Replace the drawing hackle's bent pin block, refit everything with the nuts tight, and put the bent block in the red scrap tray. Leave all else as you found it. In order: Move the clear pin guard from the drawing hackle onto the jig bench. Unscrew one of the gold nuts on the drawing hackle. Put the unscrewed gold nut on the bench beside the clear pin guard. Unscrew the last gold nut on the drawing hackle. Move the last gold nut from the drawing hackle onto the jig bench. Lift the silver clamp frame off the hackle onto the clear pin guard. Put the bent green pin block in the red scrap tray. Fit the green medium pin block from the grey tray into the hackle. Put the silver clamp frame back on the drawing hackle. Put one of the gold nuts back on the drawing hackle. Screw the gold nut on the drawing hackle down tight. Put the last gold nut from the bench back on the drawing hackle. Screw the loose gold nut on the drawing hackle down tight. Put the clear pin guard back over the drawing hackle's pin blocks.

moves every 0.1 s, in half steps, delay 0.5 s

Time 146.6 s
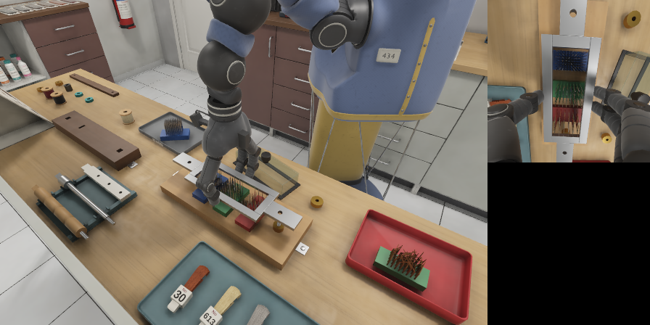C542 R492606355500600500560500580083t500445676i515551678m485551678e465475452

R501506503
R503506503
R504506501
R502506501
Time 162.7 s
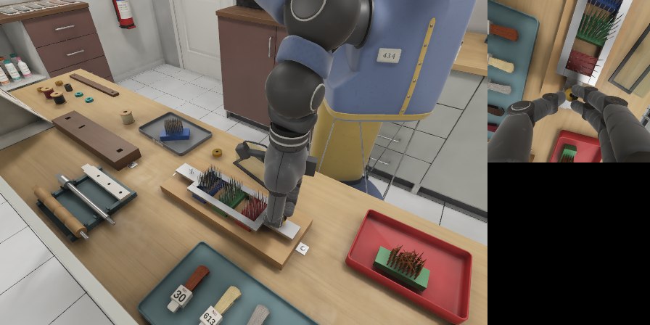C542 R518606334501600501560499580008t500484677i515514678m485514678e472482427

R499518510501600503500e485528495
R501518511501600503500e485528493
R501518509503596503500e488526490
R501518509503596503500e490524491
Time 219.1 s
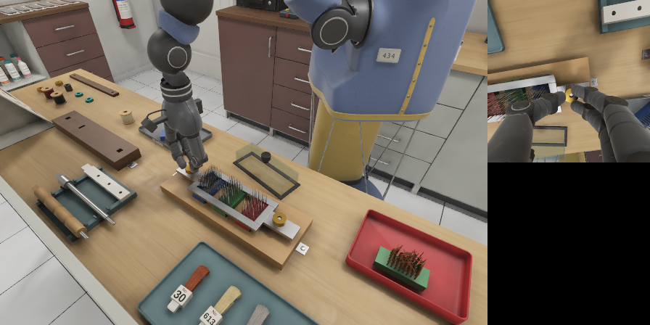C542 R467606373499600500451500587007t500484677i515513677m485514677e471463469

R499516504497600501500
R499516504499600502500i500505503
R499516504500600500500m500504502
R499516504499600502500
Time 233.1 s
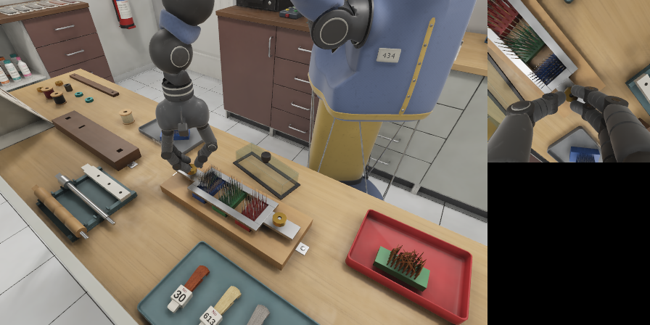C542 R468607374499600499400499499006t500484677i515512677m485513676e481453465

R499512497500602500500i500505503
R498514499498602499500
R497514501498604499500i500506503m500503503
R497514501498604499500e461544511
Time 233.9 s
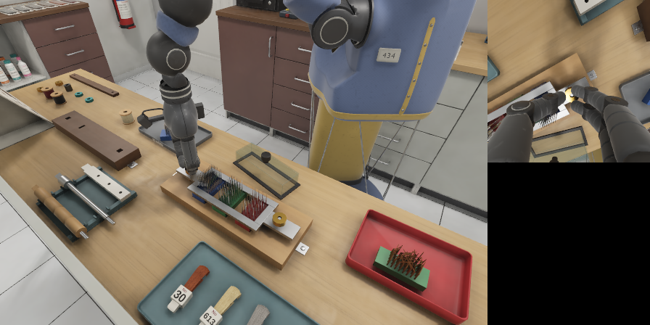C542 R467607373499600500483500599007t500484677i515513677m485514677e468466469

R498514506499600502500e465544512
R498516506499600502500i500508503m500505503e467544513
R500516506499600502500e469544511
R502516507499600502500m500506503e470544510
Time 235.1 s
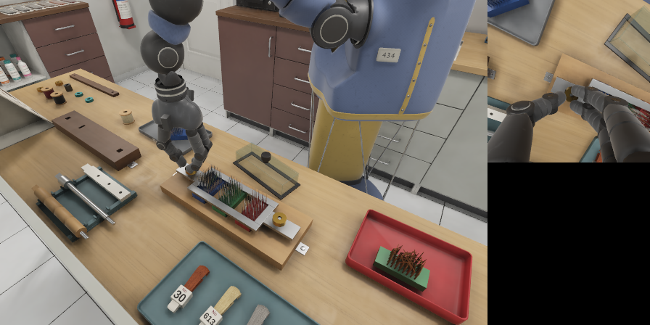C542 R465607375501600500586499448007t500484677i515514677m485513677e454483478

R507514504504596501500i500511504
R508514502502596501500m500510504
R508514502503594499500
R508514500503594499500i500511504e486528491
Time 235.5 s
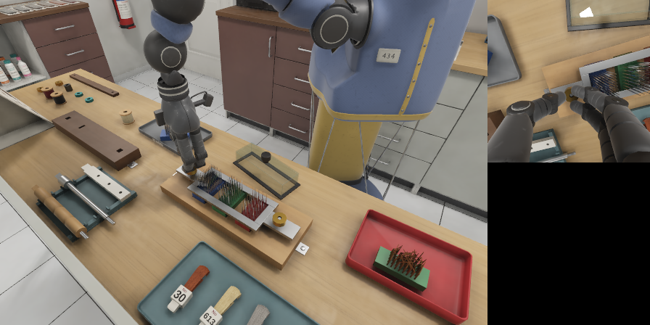C542 R466607375501600499539499408007t500484677i515514677m485513677e450490480

R506516500503596499500i500511504m500509504e488526490
R506516500503574499500e488526492
R504516501503536499500m500509505
Ri500511504
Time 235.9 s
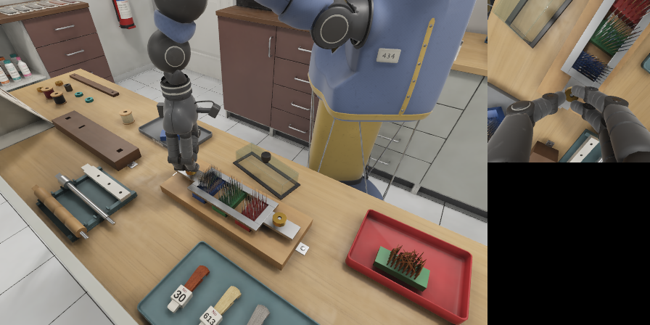C542 R467607376500600499470499405008t500484677i515514678m485514677e447495480

Rm500509505
R503516503501502498500i500511504
Ri500511504
hold
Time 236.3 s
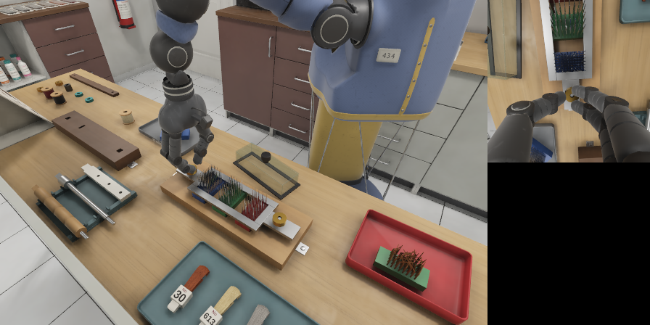C542 R468607375499600499428499431009t500484677i515514678m485515678e446497479

R501510503e501498498
R501496503e515470498
R501490503501480498500e519462500
R499490504501442498500i500504501m500508502e516470501
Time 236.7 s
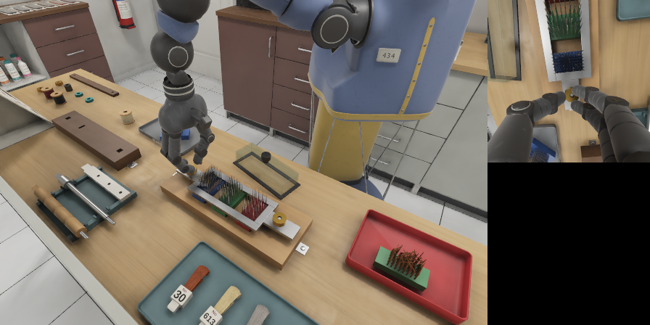C542 R468606375499600499427499432009t500484677i515516678m485515678e446497479

R498492506501416498500i500493497m500504500
R496494505500410500500i500491497m500495497
R497494503498408499500i500492497m500492496
R497496503498406499500m500493497
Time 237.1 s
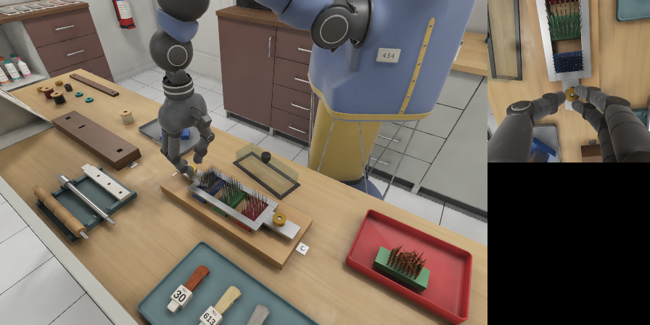C542 R468606375500600500431500427016t500484677i515524682m485519681e449491479

R497498501500404500500e515474492
R497498501500404500500
R498496499500410500500e504494493
R498496499498414499500
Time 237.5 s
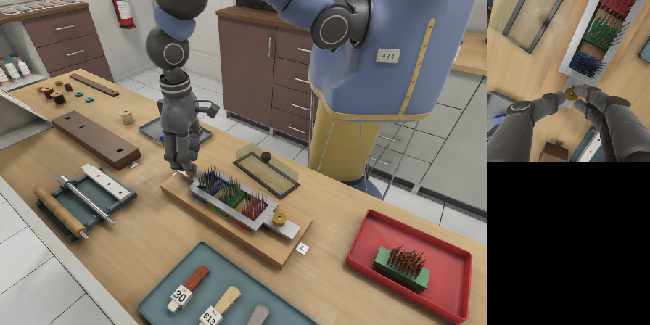C542 R467605376500600500491500400012t500484677i515517679m485519680e452486479

R497498497498412499500
R499496497497408501500
R501496496499404502500
R501498498500404500500
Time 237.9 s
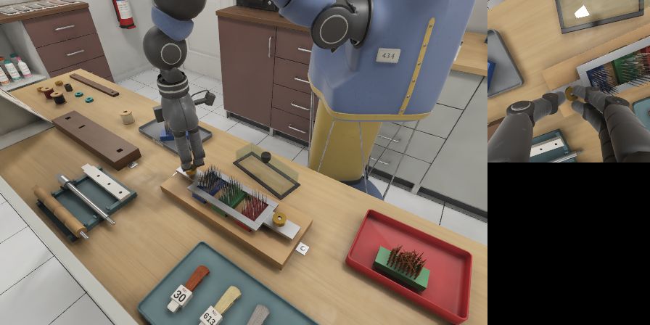C542 R466605375500600501558500419010t500484677i515516678m485516678e455481478

R501498496500404500500e520474481
R501496496498404499500
R503496497498404499500
R505498497498402499500
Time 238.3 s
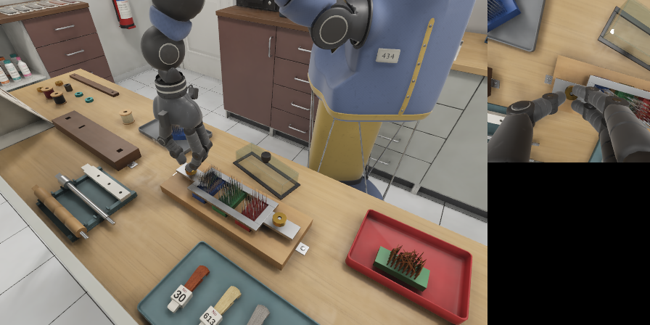C542 R465605374500600501599500485009t500484677i515516678m485516678e459476476

R505496497500402500500e527470479
R506496500500400500500
R507496498497400501500
R508496500498400499500
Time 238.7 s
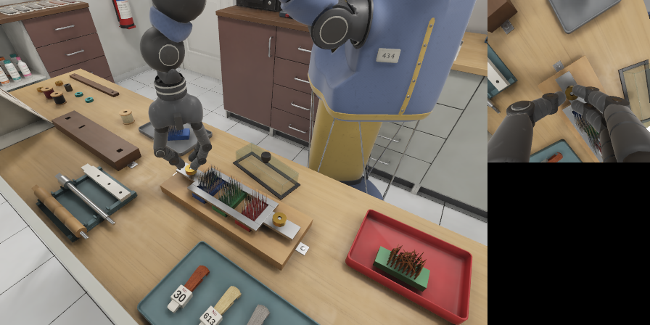C542 R465605373500600501588500547009t500484677i515516678m485516678e464470473

R508498502498400499500e529474482
R508498502498398499500e531474480
R507496504500398500500
R507494504498400499500
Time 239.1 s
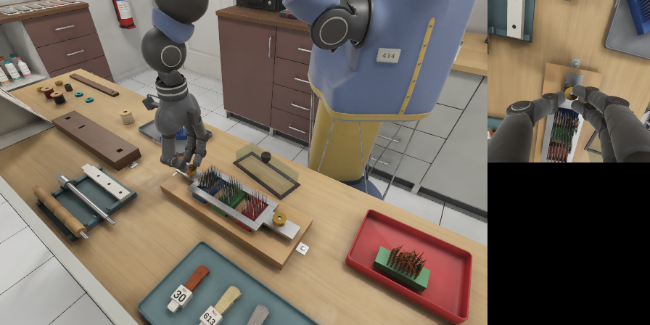C542 R466605372499600500532500595009t500484677i515516678m485516678e471463469

R505496506498400499500
R504496508498400499500
R504496508500400500500
R505498506500402500500
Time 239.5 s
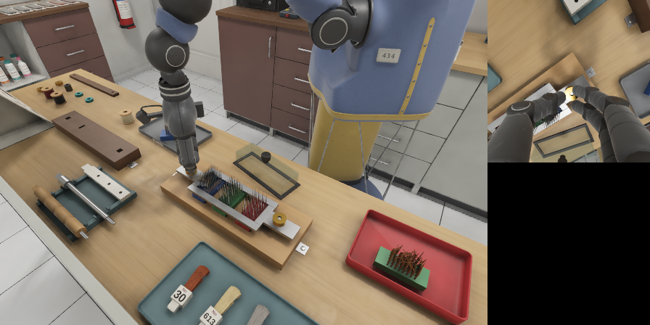C542 R467605373500600500457499590009t500484677i515516678m485516678e479456466

R504498508500406500500
R502500507498418499500
R501512504498454499500e480516498
R501522503500496500500e440544513
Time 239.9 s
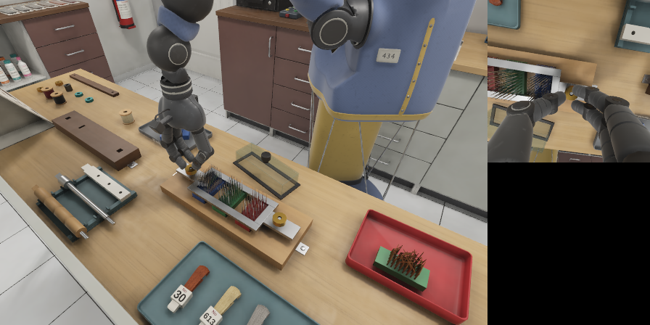C542 R468605374500600500404500526009t500484677i515516678m485516678e486450463

R500516500500536500500e435550520
R503512499500562500500e450542512
R504512499501574498500i500502502m500502502e460536507
R505510497501586498500i500503502e461536505
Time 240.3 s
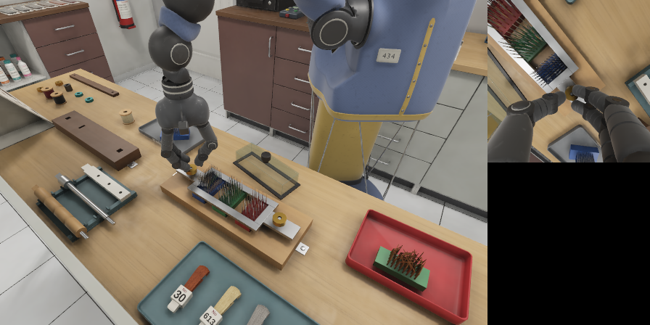C542 R468606374500600500402500480009t500484677i515516678m485516678e489449461

R503512497501594498500i500504503m500502503
R501512498501598498500
R501512498500602500500i500504503
R501512498498604499500i500505503m500502503
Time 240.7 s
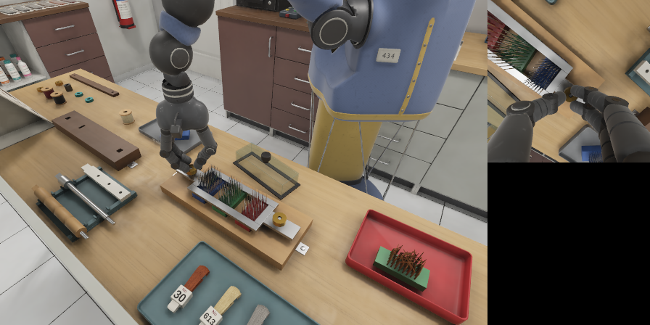C542 R468607374499600500402499518007t500484677i515513676m485514676e480455465

R498514499498604499500i500505503
R497514501498604499500i500505502m500502502
R497514501500604500500i500506502m500502502e462542509
R497514501500604500500e464542508
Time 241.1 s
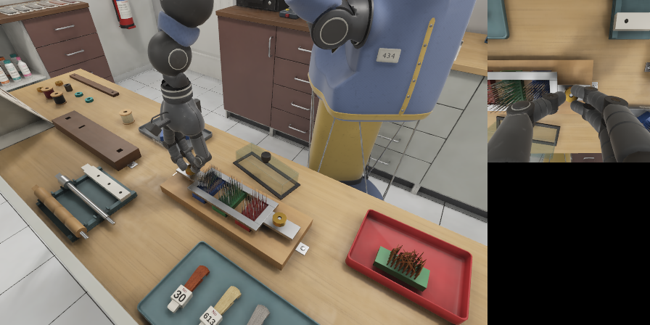C542 R467607373499600501438499579007t500484677i515513677m485514677e473461467

R497514503498602499500i500506502e463544512
R498514506498600499500i500506502
R498514506499600502500i500507502
R499514504499600502500
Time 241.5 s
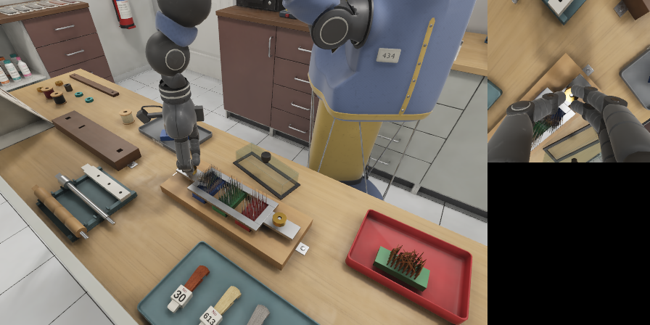C542 R466607373499600501510499599008t500484677i515513678m485515678e466468470

R501516504499600502500
R500516506501600503500
R500516506501600503500
R501516504501578503500i500506503e480530504
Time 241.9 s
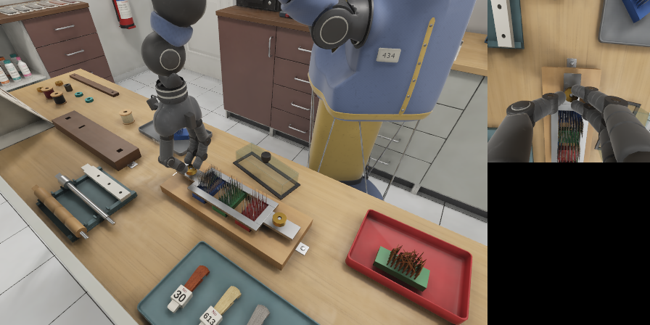C542 R465607373500600501581499559009t500484677i515515678m485516678e460475473

R499516502501540503500
hold
Rm500500502
Ri500505502m500499502
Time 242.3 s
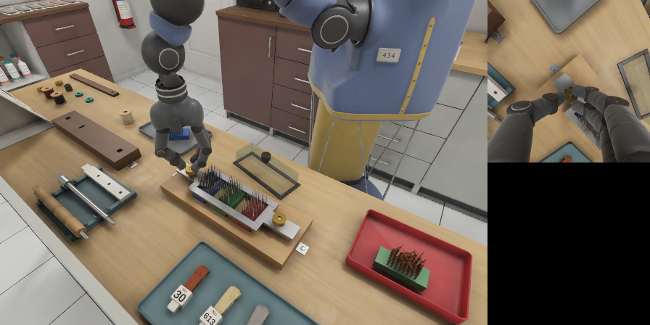C542 R465607374501600500600499498009t500484677i515515678m485516678e455483477

R498508499t500491500i500515502m500509502
R498496499t500487500i500522501m500516502
R500490500499480502500i500514500m500518502
R506488500499440502500i500503498m500513500
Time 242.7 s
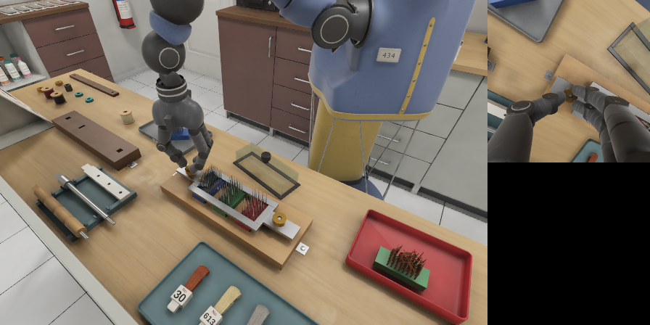C542 R465607375501600500598499482010t500484677i515515678m485517678e454484477

R509488499499414502500i500496499m500506499
R507492498499406502500m500501499
R504496499497404501500m500497499
R502498501498404499500m500496499e520474489
R502496501500404500500
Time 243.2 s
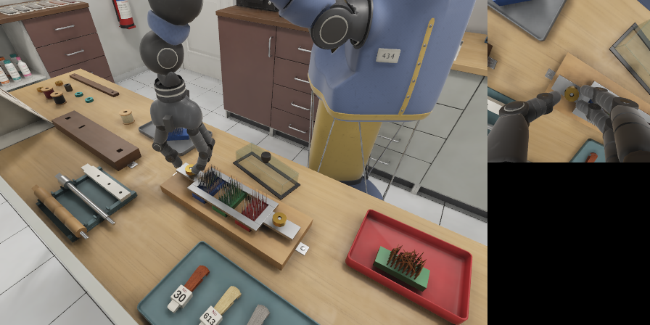C542 R465606374501600500600499495037t500472677i515533679m485530680e456481477

R504496499498402499500
R506498500498402499500
R505498504498404499500m500499500
R505498504500412500500
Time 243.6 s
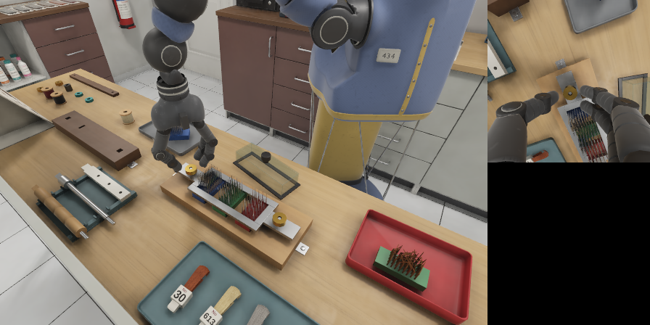C542 R466605373500600500579500562037t500471677i515529678m485531679e461474474

R503508503500444500500
R502516501
R501518503
R501514503
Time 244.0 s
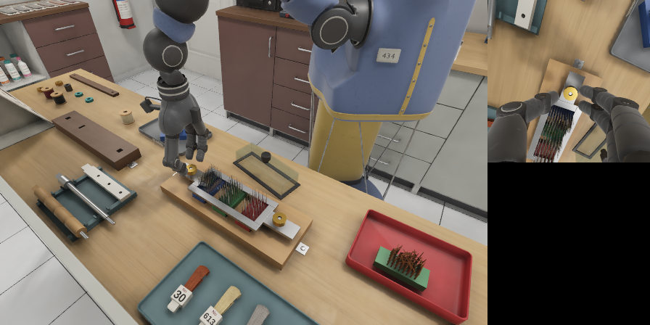C542 R466605373500600500516500599036t500471677i515529678m485529678e466467472

hold
hold
hold
R502500501t500508500i500491500m500492500
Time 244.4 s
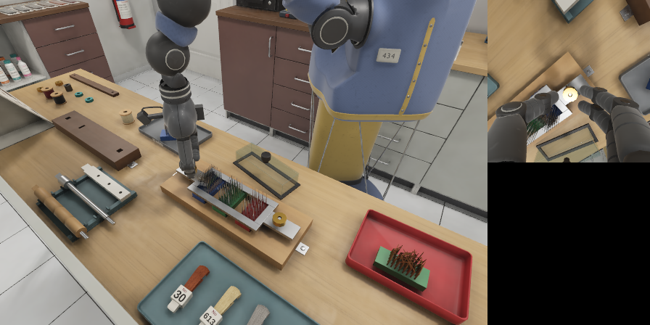C542 R467608373500600501482499598035t500471677i515529678m485528678e467467470

Rt500503499i500497499m500498499
Rt500513496i500489497m500490497
Rt500505500i500494500m500495500
Rt500502501i500496500m500498501
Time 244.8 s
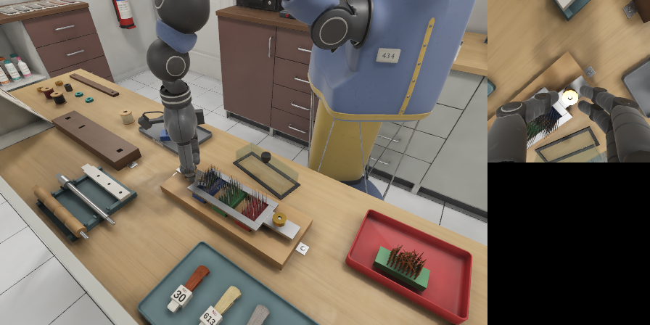C542 R467610373500600500483500598035t500471677i515529678m485528678e467467470

Rt500505498i500496498m500497499
Rt500517492i500487494m500488495
Rt500528485i500479490m500480491
Rt500527487
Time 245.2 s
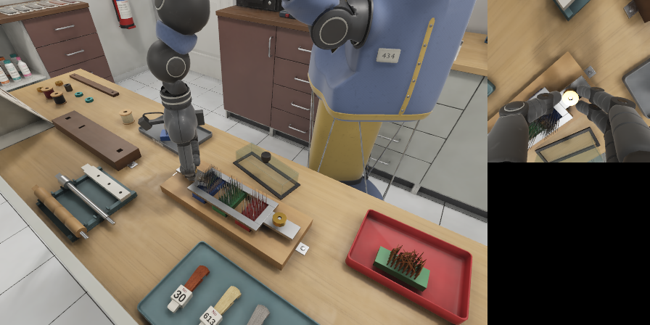C542 R467610373500600500483500599021t500478675i515522677m485522677e466468470

Rt500527487i500478491m500479492
R501496503499502502500i500478492
R501496503499514502500
R501496503500528500500
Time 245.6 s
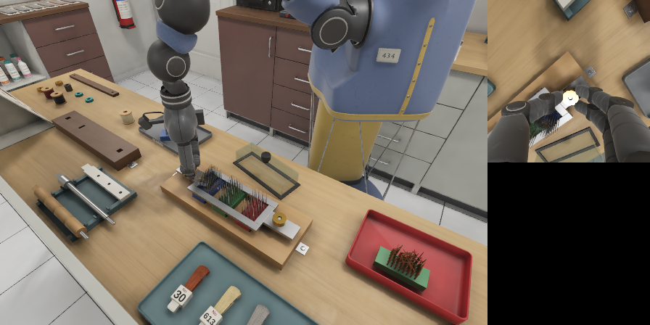C542 R467610373500600500483500599018t500479675i515520677m485521677e466468470

R501496503498536499500
R501496503500536500500
R503498503500536500500e491512495
R506498502500536500500
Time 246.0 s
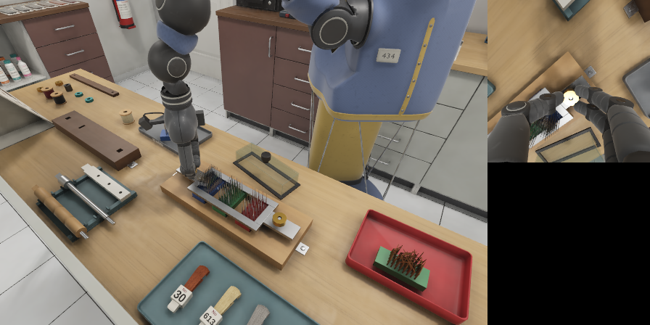C542 R467610373499600500490500600017t500480675i515519677m485520676e466468470

R506498502500536500500t500525488i500482492m500477490
R506498502502534501500
R506500502502526501500
R504500501500490500500i500482492m500478491
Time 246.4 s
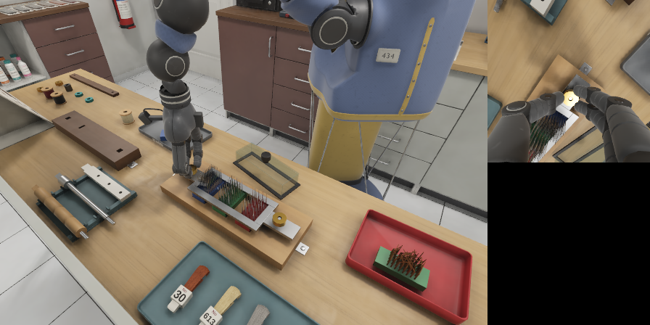C542 R466610373499600499517501599015t500481674i515517677m485521677e464470471

Rt500517492i500483493m500481493
R503504499
hold
hold
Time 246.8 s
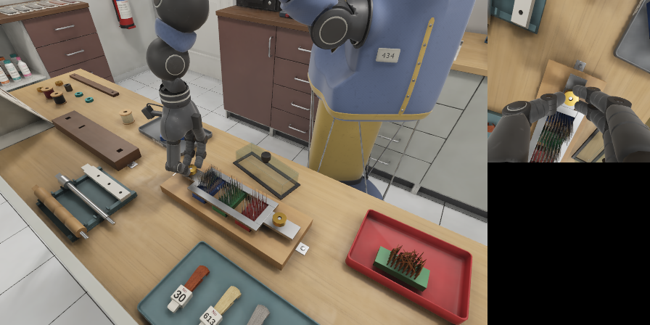C542 R466609374499600500536501593006t500489671i515515676m485519676e463471472

R504506499498498499500t500515493i500485494m500482494
Rt500503499i500496498m500492498
Rt500486503i500510501m500506501
R503502499t500479505i500516502m500512502
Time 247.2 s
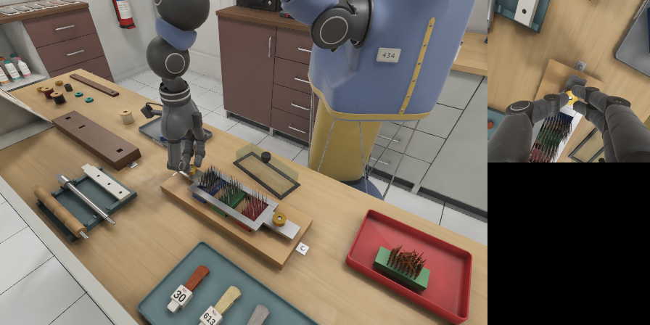C542 R466609374499600500529500596005t500489672i515514676m485519676e463471472

R503486499t500476505i500518502m500513502
R502468501t500483504i500513502m500511502
R503452503t500495501i500504501m500504501
R505454506t500501500m500499500
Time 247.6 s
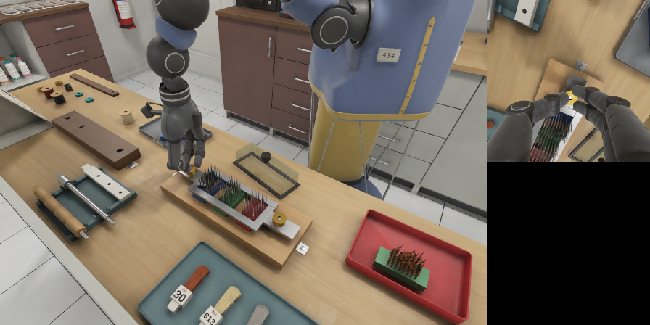C542 R466609374499600499528501596006t500489672i515515676m485519676e463471472

R503472503i500498500
hold
hold
hold
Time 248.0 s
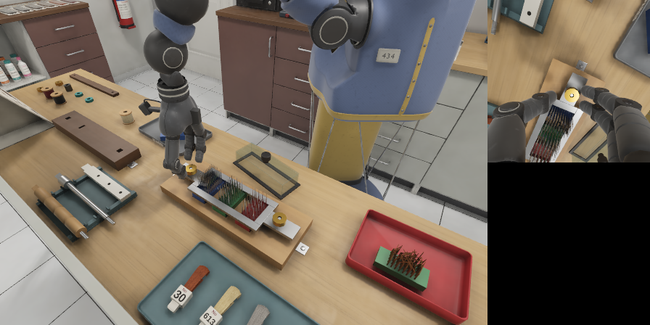C542 R466604373499600499528501596045t500465677i515532678m485532679e465468474

hold
hold
R519490506500504500500t500492500i500508500m500509500
R539484510500510500500t500484500i500517500m500517500
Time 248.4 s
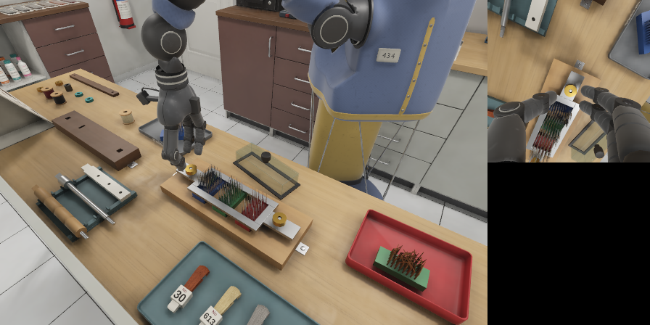C542 R466601373499600499528501596041t500468677i515531678m485530678e466467475

R565478514500518500500t500476500i500524500m500524500
R585478518500526500500t500480500i500521500m500521500
R594482521501532498500
R596490521501534498500e503498499
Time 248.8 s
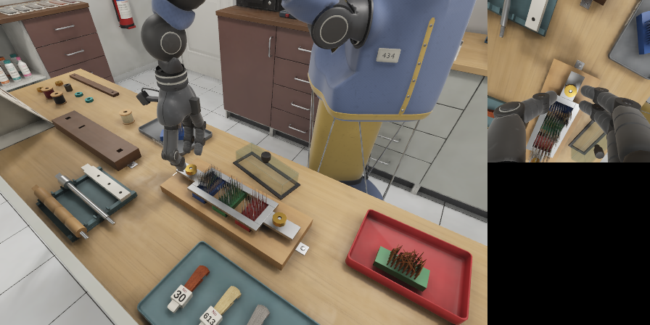C542 R467600374499600499529501596043t500466677i515532678m485532678e466467476

R596498521503536499500
R598506522503536499500t500499500
R596514521501532496500
R590520521499528496500
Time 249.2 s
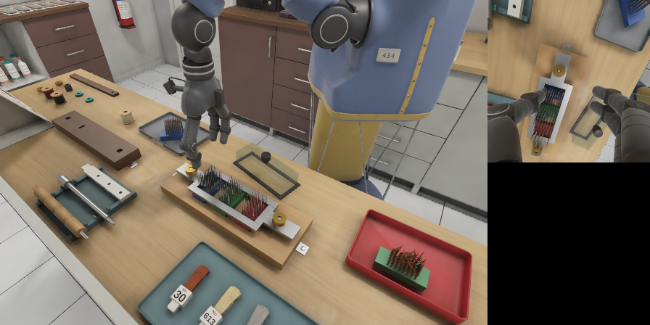C542 R484596377499600499546501589091t500443677i515556678m485556679e467465478

R570518517501522498500
R547514510501514498500
R525508506
hold
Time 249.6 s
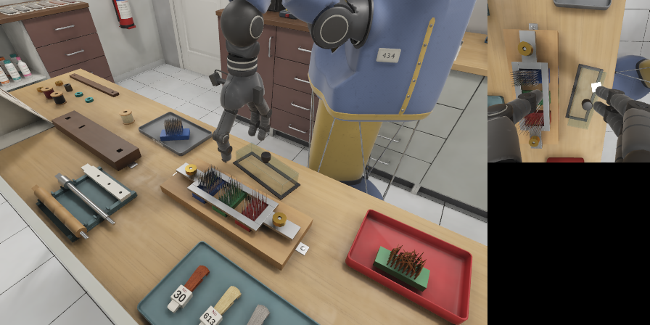C542 R504598382499600500568501574094t500441677i515558678m485558678e469464475

hold
hold
R500516500
R496536501
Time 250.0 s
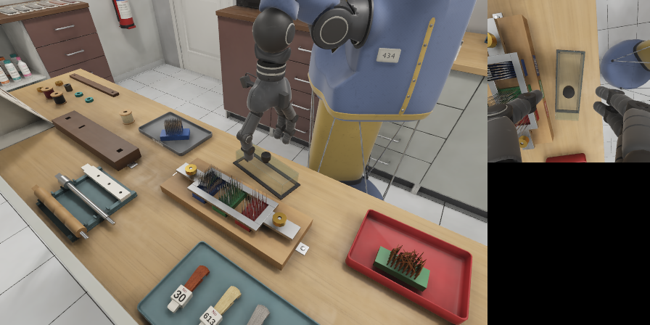C542 R515602384499600500576501565094t500441677i515558678m485558678e469465471

R496556501
R497562503
R501548504
R503526503
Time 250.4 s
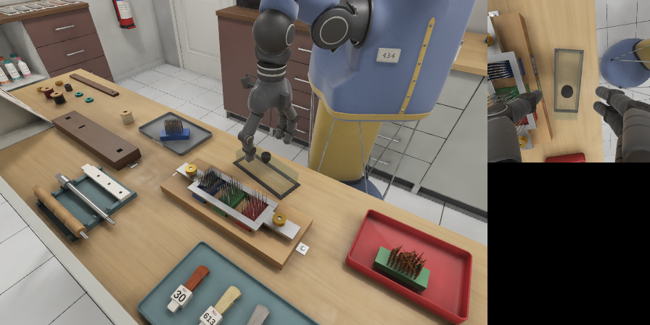C542 R515603384500600500575500566094t500441677i515558678m485558678e468466470

R503510503
hold
hold
hold
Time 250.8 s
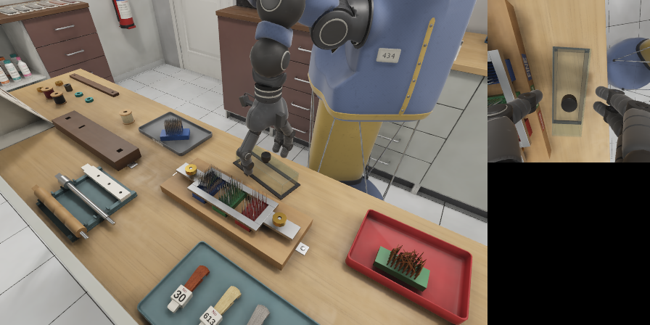C542 R514616384500600500575500566094t500441677i515558678m485558678e465471463

hold
hold
R502498501
hold
hold
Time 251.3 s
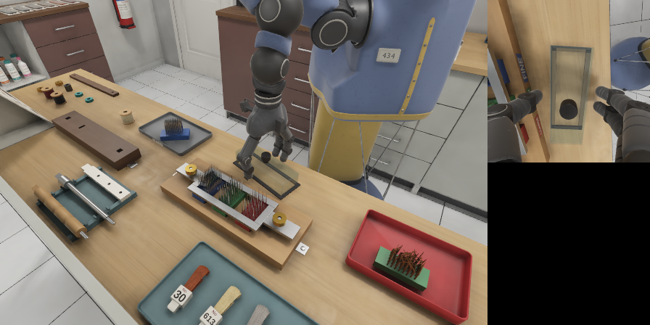C542 R514617384500600500575500566094t500441677i515558678m485558678e464472462

hold
R501498503t500508500i500492500m500492500
R501500503t500512500i500488500m500489500e499502497
Rm500489500e501500498
Rt500511500i500488500m500488500
Rt500511500i500488500m500488500
Rt500502500i500498500m500498500
Rt500505499i500496499m500496499
Rt500508498i500494499m500494499
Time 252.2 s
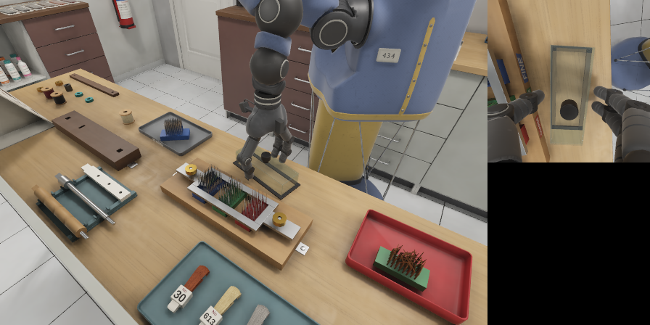C542 R514618384500600500575500566075t500451677i515548678m485549678e465472462

Rt500510498i500492499m500492499
Rt500510498i500491499m500492499
Rt500511498m500492499
R502494501
